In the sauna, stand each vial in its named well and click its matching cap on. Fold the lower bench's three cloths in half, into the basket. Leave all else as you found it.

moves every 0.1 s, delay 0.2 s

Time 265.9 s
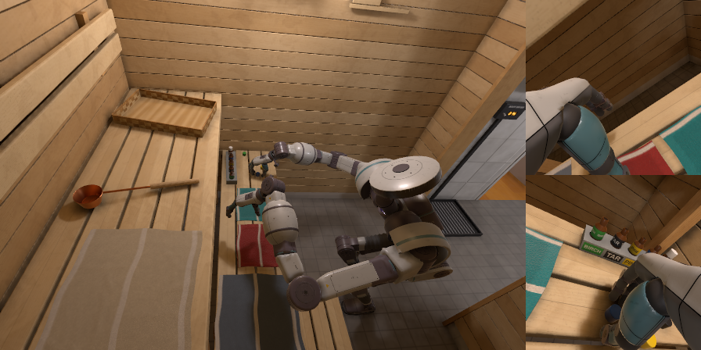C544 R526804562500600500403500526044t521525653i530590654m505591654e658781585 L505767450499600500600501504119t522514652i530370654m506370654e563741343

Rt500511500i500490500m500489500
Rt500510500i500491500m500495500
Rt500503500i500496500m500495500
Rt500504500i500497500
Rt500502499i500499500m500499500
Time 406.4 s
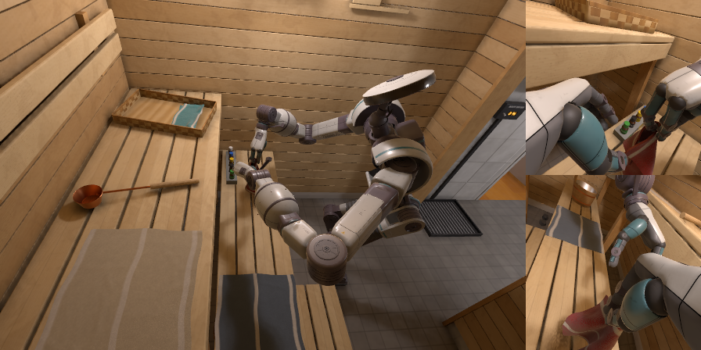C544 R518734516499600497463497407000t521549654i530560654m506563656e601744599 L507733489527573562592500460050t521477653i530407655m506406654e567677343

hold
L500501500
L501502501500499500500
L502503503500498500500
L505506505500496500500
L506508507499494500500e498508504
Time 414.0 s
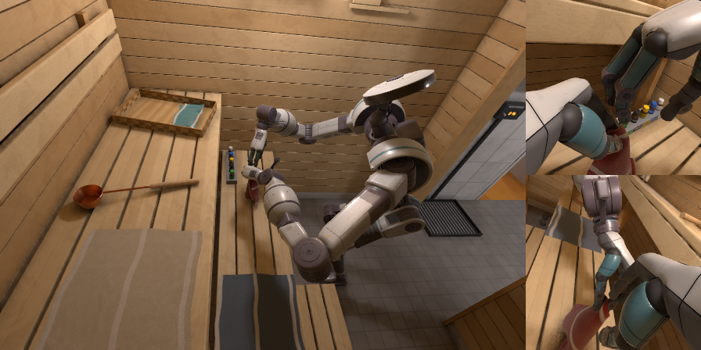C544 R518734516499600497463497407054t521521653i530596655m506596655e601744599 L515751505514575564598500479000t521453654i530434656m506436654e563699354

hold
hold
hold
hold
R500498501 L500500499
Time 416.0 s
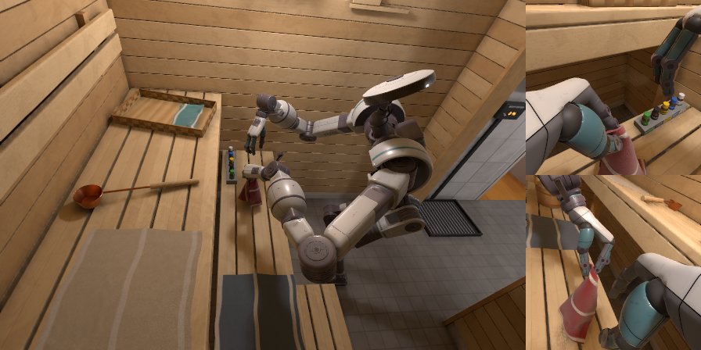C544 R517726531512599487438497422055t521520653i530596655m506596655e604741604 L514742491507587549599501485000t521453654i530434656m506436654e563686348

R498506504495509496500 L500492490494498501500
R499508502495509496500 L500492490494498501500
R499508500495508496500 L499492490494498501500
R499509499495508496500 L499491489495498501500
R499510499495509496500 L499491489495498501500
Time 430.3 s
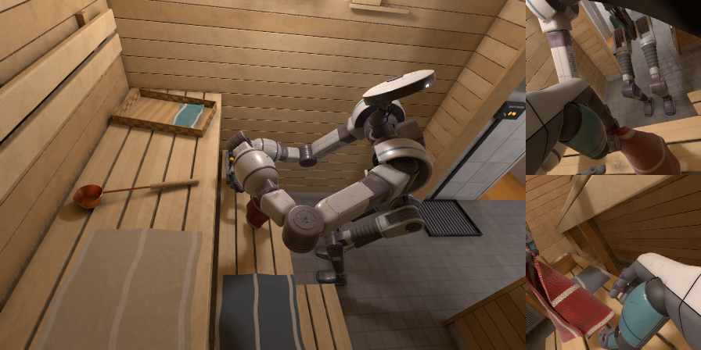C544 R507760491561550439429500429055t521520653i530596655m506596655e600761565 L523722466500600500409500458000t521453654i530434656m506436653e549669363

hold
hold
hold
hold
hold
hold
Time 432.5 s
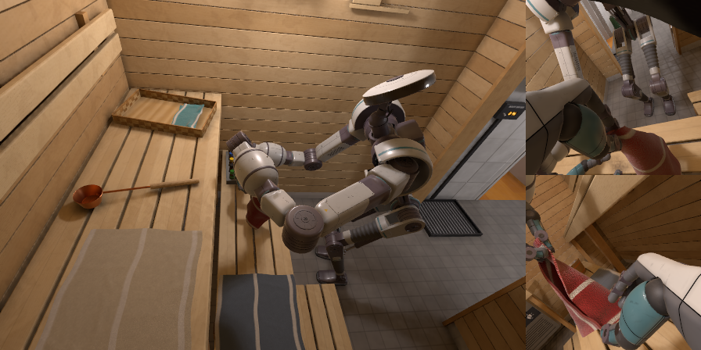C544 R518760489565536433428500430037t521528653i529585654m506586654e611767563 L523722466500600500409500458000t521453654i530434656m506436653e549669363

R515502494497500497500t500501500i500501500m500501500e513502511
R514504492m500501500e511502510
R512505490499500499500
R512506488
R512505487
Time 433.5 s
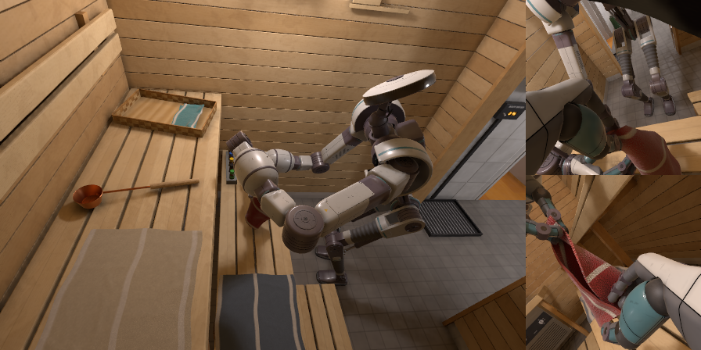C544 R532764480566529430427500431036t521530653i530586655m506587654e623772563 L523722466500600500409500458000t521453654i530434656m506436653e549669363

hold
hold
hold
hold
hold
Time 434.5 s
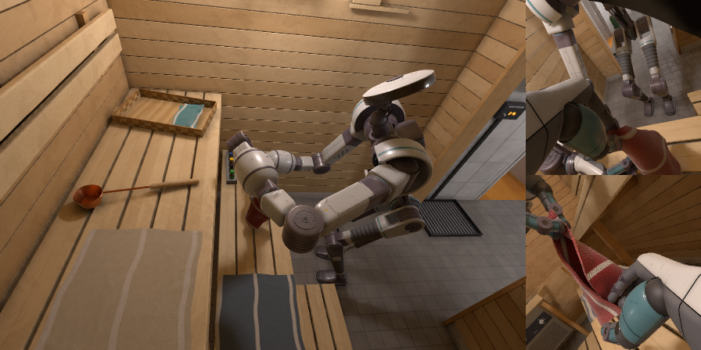C544 R532764479566529430427500431036t521530653i530586655m506587654e623772563 L523722466500600500409500458000t521453654i530434656m506436653e549669363

hold
hold
hold
hold
hold
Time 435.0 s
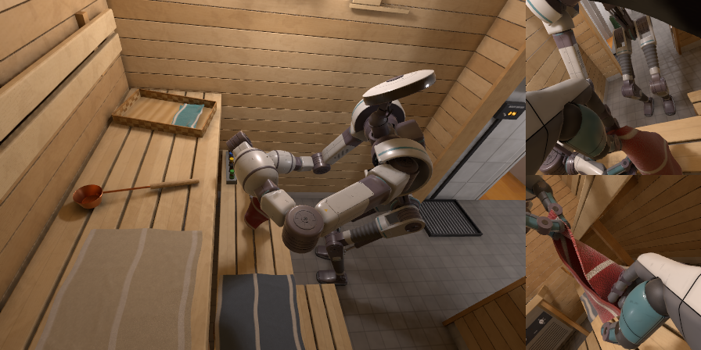C544 R532764479566529430427500431036t521530653i530586655m506587654e623772563 L523722466500600500409500458000t521453654i530434656m506436653e549669363

hold
hold
hold
hold
hold
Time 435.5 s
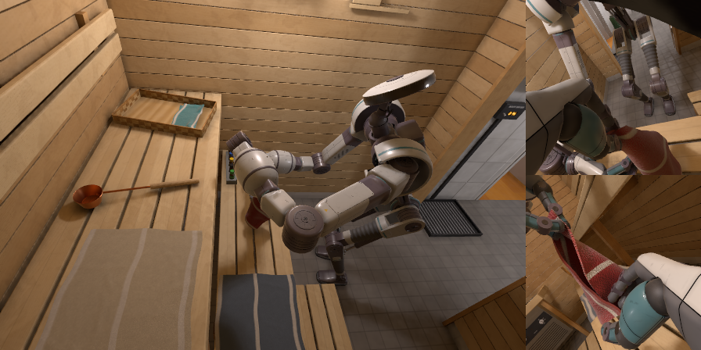C544 R532764479566529430427500431036t521530653i530586655m506587654e623772563 L523722466500600500409500458000t521453654i530434656m506436653e549669363

hold
hold
hold
hold
hold
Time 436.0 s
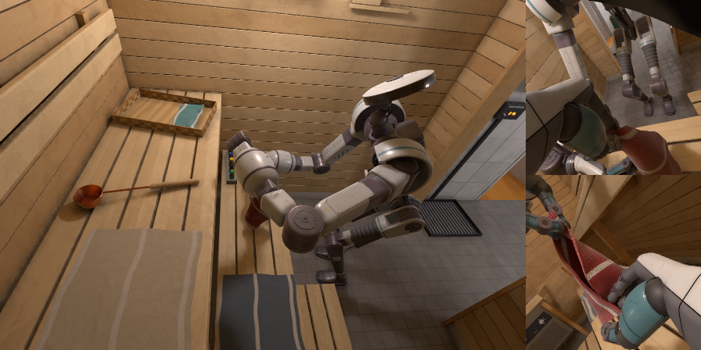C544 R532764479566529430427500431036t521530653i530586655m506587654e623772563 L523722466500600500409500458000t521453654i530434656m506436653e549669363

hold
hold
hold
hold
hold
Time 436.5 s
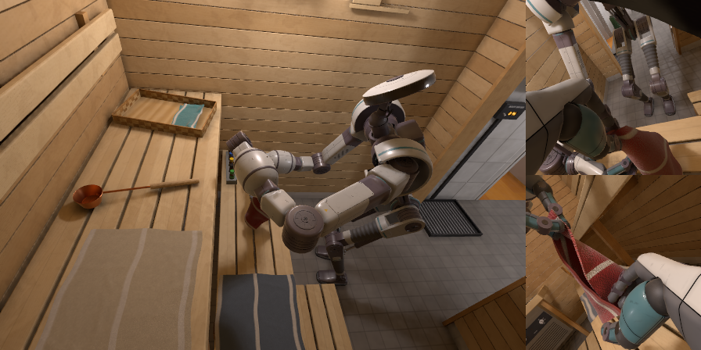C544 R532764479566529430427500431036t521530653i530586655m506587654e623772563 L523722466500600500409500458000t521453654i530434656m506436653e549669363

hold
hold
hold
hold
R502501498
R503501496
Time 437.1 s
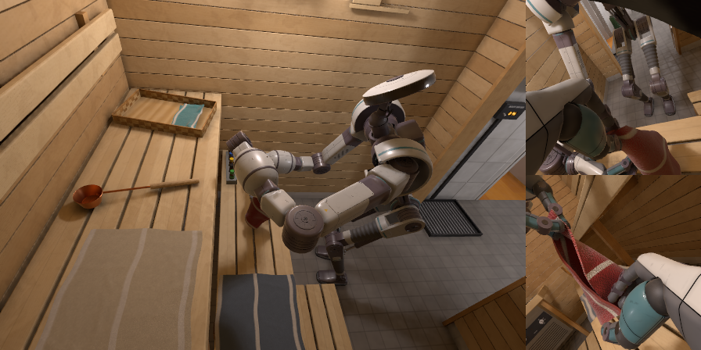C544 R532764479566529430427500431036t521530653i530586655m506587654e623772563 L523722466500600500409500458000t521453654i530434656m506436653e549669363

R504502494
R505502494
R505502495
R503501496
hold
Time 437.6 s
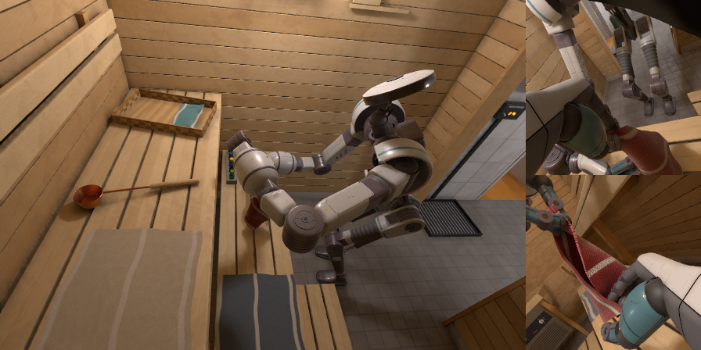C544 R535765477566529430427500431036t521530653i530586655m506587654e625773562 L523722466500600500409500458000t521453654i530434656m506436653e549669363

hold
R500500500
hold
hold
hold
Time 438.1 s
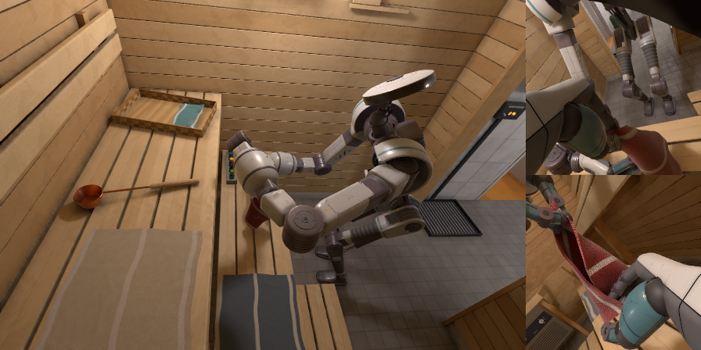C544 R535765476566529430427500431036t521530653i530586655m506587654e625773562 L523722466500600500409500458000t521453654i530434656m506436653e549669363

hold
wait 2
Rt500501500i500498500m500499500
Rt500504500i500495500m500495500
R499500499i500495500
Rt500504500i500495500m500495500
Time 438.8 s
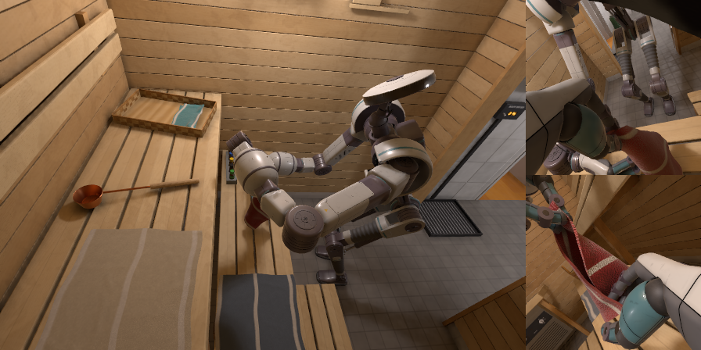C544 R535765476566529430427500431033t522531653i530584655m506585654e625773562 L523722466500600500409500458000t521453654i530434656m506436653e549669363

Rt500503500i500495500m500495500
Rt500503500i500495500m500495500
Rt500503500i500495500m500495500
Rt500503500i500494500m500495500
Rt500504500i500494500m500495500
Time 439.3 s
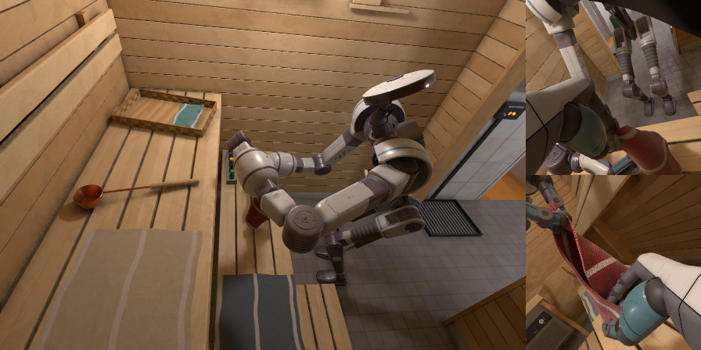C544 R535765476566529430427500431020t522536653i530576655m506577654e625773562 L523722466500600500409500458000t521453654i530434656m506436653e549669363

Rt500504500i500494500m500495500
Rt499504500i500494500m500495500
Rt499504500i500494500m500495500
Rt500504500i500494500m500495500
Rt500504500i500493499m500495500
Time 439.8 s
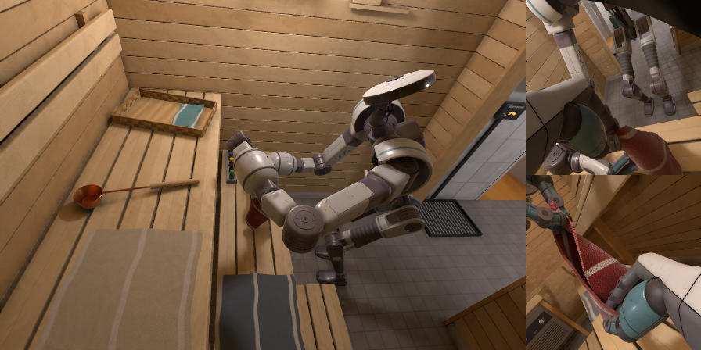C544 R535765476566529430427500431006t521542653i530567655m506569655e625773562 L523722466500600500409500458000t521453654i530434656m506436653e549669363

Rt500505500m500495500
Rt500505500m500495500
Rt500504500m500496500
Rt500506498i499493498m500498499
Rt501510497i499491497m500497498
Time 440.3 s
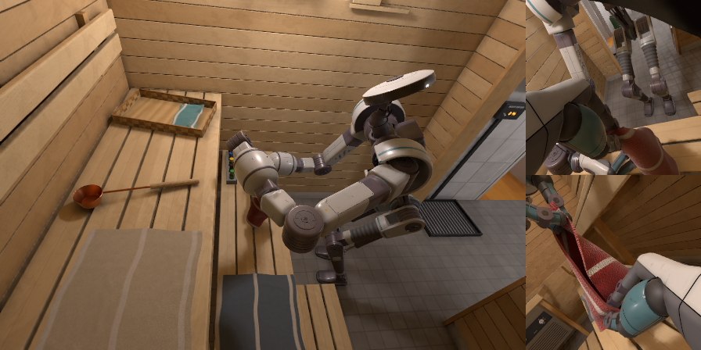C544 R535765476566529430427500431000t521544654i530565656m506562655e625773562 L523722466500600500409500458000t521453654i530434656m506436653e549669363

Rt501513496i499489496m501496498
hold
hold
R500501499
hold
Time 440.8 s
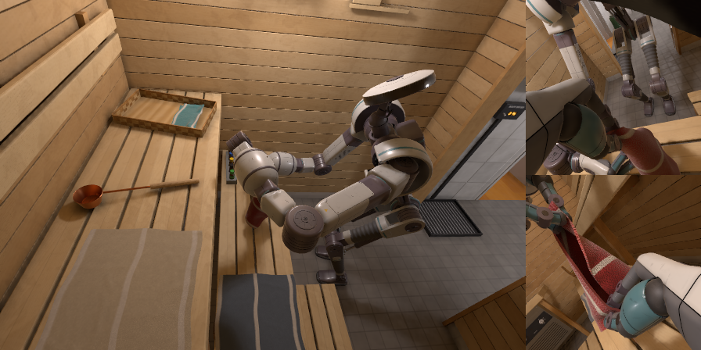C544 R535765476566529430427500431000t521544654i530564655m506561654e625773562 L523722466500600500409500458000t521453654i530434656m506436653e549669363

R500500499
R500500499
R500500498
hold
R499500499
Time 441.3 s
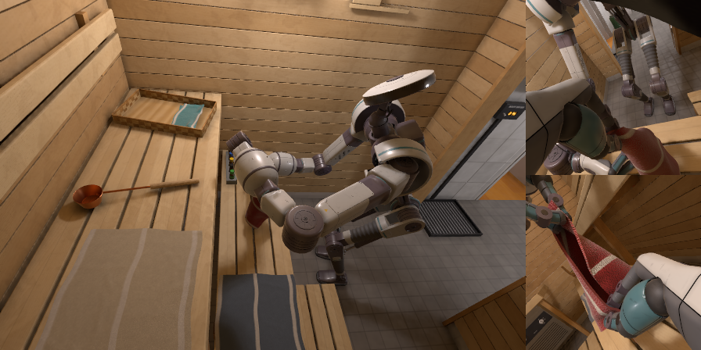C544 R535765475566529430427500431000t521544654i530564655m506561654e625773561 L523722466500600500409500458000t521453654i530434656m506436653e549669363

hold
R499500499
hold
R500500499
hold
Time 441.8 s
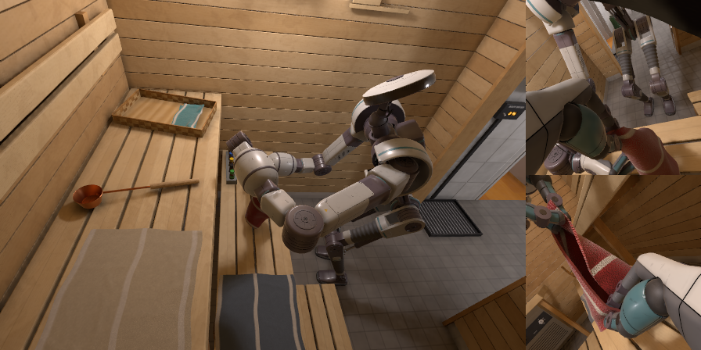C544 R534765475566529430427500431000t521544654i530564655m506561654e625773561 L523722466500600500409500458000t521453654i530434656m506436653e549669363

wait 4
L500500500500499500500
R500500501500501500500 L500500500500496500500
R501499503501501501500 L499499500500493500500
R501498504501502501500 L499499500500490500500
R501498505501502501500 L499500500500488500500e507497490
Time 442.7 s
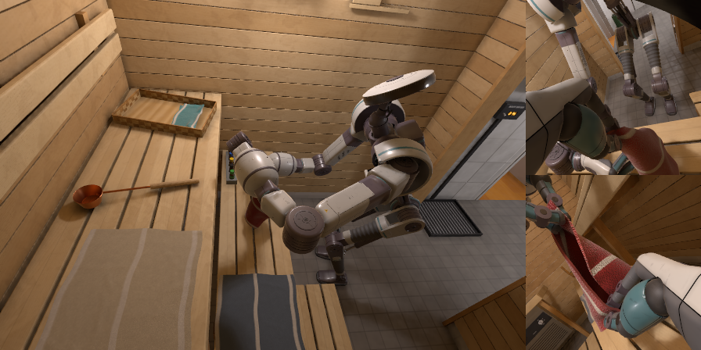C544 R534765475565530430427500432000t521544654i530564655m506561654e625774562 L523722466500600500412500453000t521453654i530434656m506436653e549669362

R502499505501503501500 L500500500500487500500
R502498505502503501500 L499499500500486500500
R502498505502502501500 L500500500500486500500
R502498506502502501500 L499500500501486500500
R502499506501503502500 L499500499501486500500
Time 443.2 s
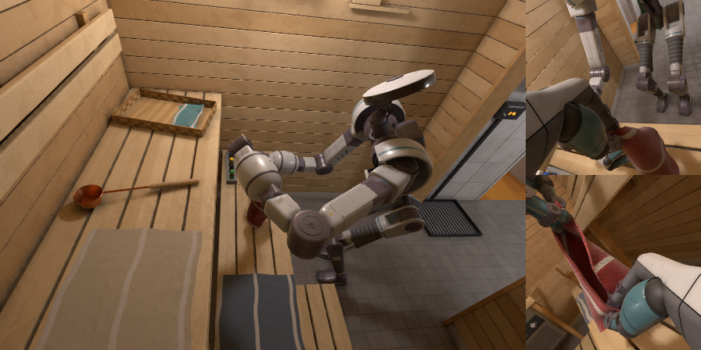C544 R535764478561533428424500435000t521544654i530564655m506561654e628774564 L522722467500600499425500434000t521453654i530434656m506436653e553668357

R502499505501503502500 L500500500500486500500e510496487
R502498505501502501500 L500500500500486500500
R501497505502502501500 L499500500500486500500
R501498506502503501500 L499500500501486500500
R501498506501503501500 L499500500501486500500
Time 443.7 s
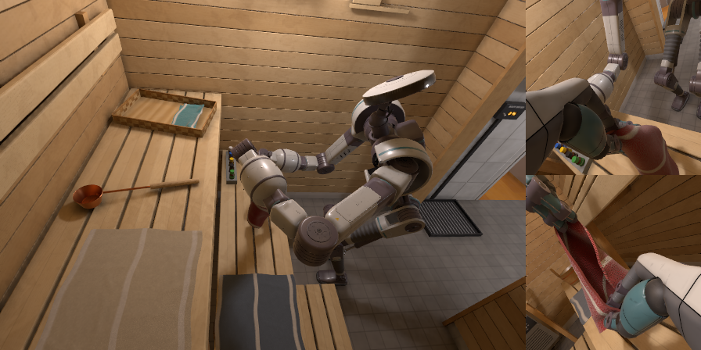C544 R536764480557536426421500439000t521544654i530564655m506561654e631774567 L522722467500600499443500418000t521453654i530434656m506436654e558668351

R501498506501502501500 L500500500500486500500
R501497506501502501500 L500500500500486500500
R500496507502503502500 L499500500500486500500e510495489
R500496507502503502500 L499500500500486500500
R500496507502503502500 L499500500500486501500
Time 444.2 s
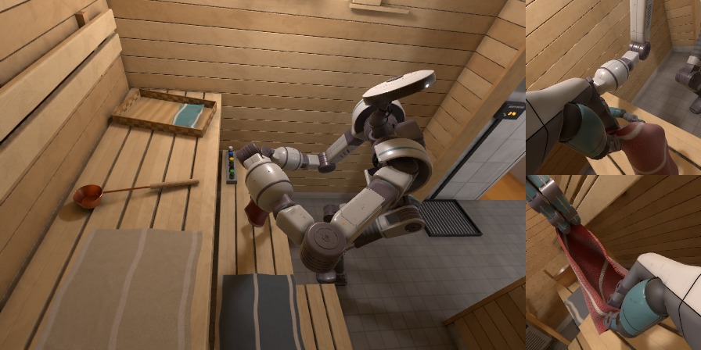C544 R536762483553539425418500443000t521544654i530564655m506561654e634774569 L522722467500600500466500406000t521453654i530434656m506436654e562667346

R500496507503503502500 L499501500500486501500
R500495507505503502500 L499500500501487500500
R499495508506504502500 L499500500501486500500
R499495508505504503500 L499500500500486500500e508493492
R499495508505504503500 L499500501500486500500
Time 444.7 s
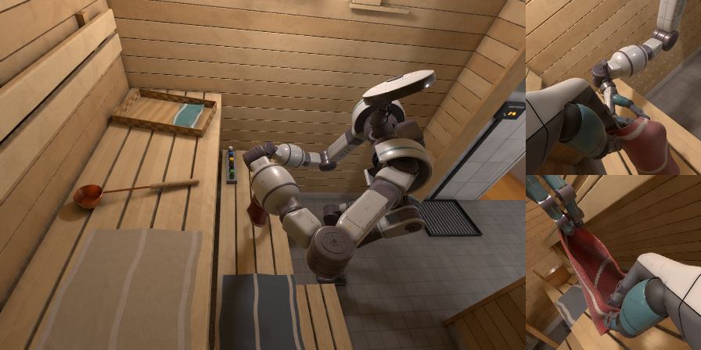C544 R535760487547547425415501448000t521544654i530564655m506561655e636773573 L521722467500600500490500400000t521453654i530434656m506436654e566666342

R499494508506504503500 L499500501500486500500
R498493509506503503500 L499501500500486500500
R498494509505503503500 L499501500500486501500
R498494509505504503500 L499501501500486501500
R498494508505504503500 L499501501500487500500
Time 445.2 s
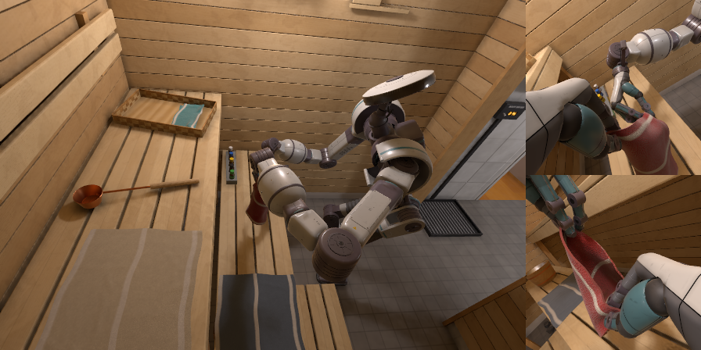C544 R534758492539556427411501454000t521544654i530564655m506561655e637772578 L520723467500600500515500401000t521453654i530434656m506436654e569663339

R498493508506504503500 L499500500500487500500
R497493509506504503500 L498501500500486500500
R497493509506503503500 L498500501500486501500e503495497
R497493509505503503500 L498500501500486501500
R497492509505504503500 L498500501500486500500
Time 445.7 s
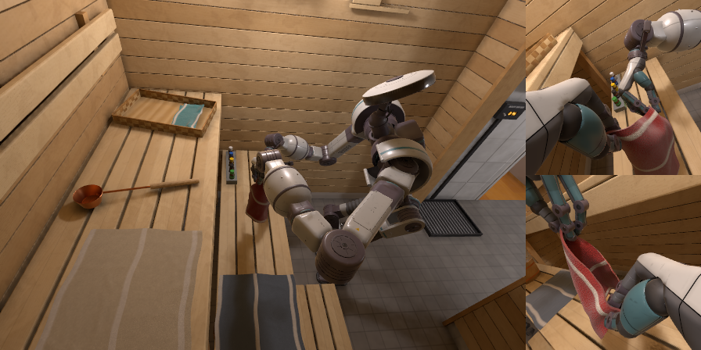C544 R533755496531565431408501460000t521544654i530564655m506561655e637769582 L520723467500600500539500408000t520453654i530434656m506436654e571662338

R496492509506504502500 L498501501500486500500
R495491510506504503500 L498500501500486500500
R494490510506504503500 L498500501500486501500
R494490510507504503500 L497500502500486501500
R494488509508504503500 L497499502501486501500
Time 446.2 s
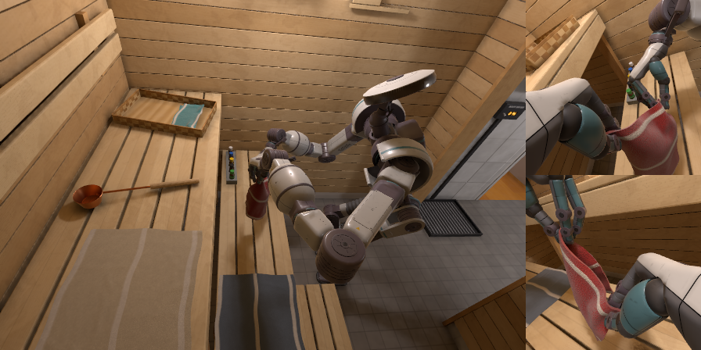C544 R530751502522573436406500467000t521544654i530564655m506561655e635767586 L518723468500600500561500421000t520453654i530434656m506436654e571662338

R493489510508505503500m500497498 L497500502501486501500e496498503
R492488510508505504500 L496500501501486501500
R491487510508505504500 L496499502501487501500
R490486511508505503500 L496498503501487501500
R490486511508505503500 L496499503500486501500
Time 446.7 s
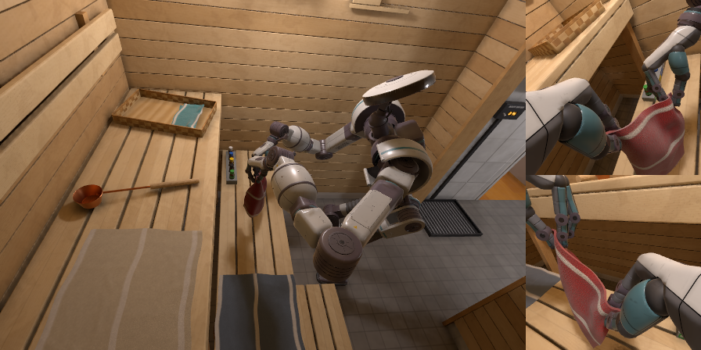C544 R526746507513583445403498475000t520544654i530564655m506561654e630764590 L516723469499600502578503438000t520453654i530434656m506435654e569662340

R490486511508505503500 L495500503500486501500
R490486510508504504500 L495500503501486501500
R491487509508504503500 L496500502501487501500
R495492506505503502500 L498499501500492501500
hold
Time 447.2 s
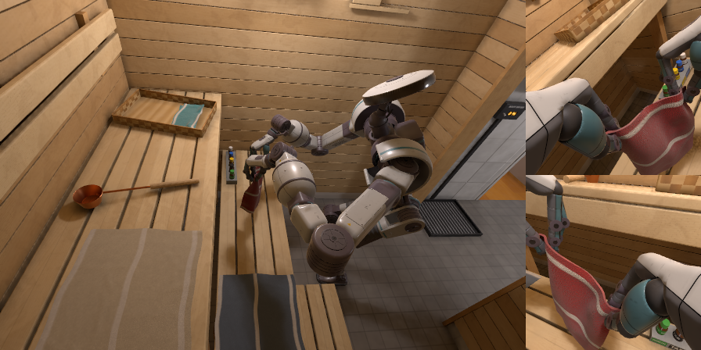C544 R521739513504590457402496483000t520544654i530564655m506562654e622759594 L514722470497600504591505459000t520453654i530434656m506435654e564664344

hold
R500500500
hold
R499499501501500500500 L499500500500499500500
R495494504503502501500 L497499502500494500500
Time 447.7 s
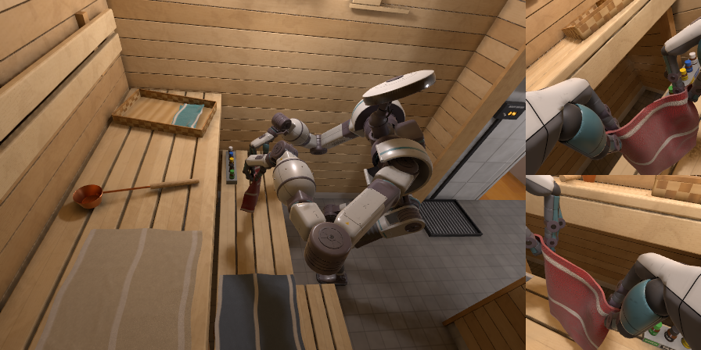C544 R520738514503591458401496484000t520544654i530564655m506562654e621759594 L514722470496600503592505461000t520453654i530434656m506435654e564664345

R491488508506504503500 L495499504501489501500e490498510
R488484511509505504500 L494499506501488502500
R488482512511505504500 L493498506501488502500
R487481512511506504500 L492497507501489503500
R486480512511506504500 L491497508501490504500
